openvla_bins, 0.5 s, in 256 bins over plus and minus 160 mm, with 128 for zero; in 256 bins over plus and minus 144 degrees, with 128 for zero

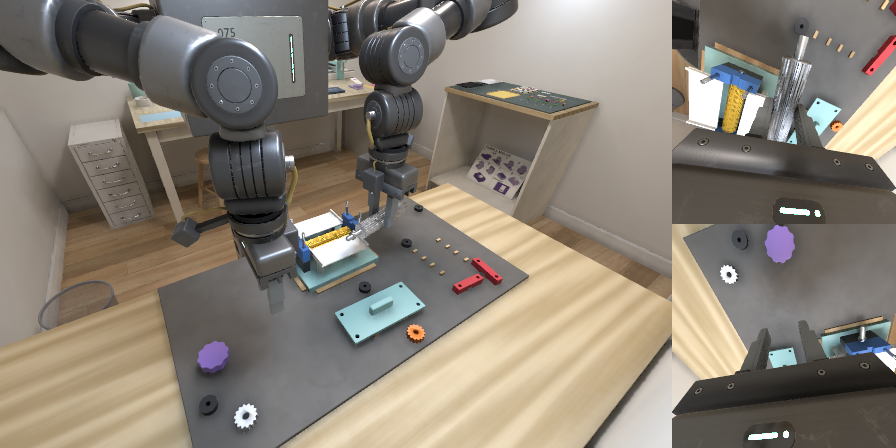R -97 103 457, -2 80 59, -50 -52 69, 40. L 92 -15 623, 0 80 60, 67 44 -59, 30. Base. Camera 497, 1 -80 -59

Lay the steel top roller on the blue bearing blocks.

128 128 128 128 128 128 93 57 123 144 128 133 133 0 128 128 128
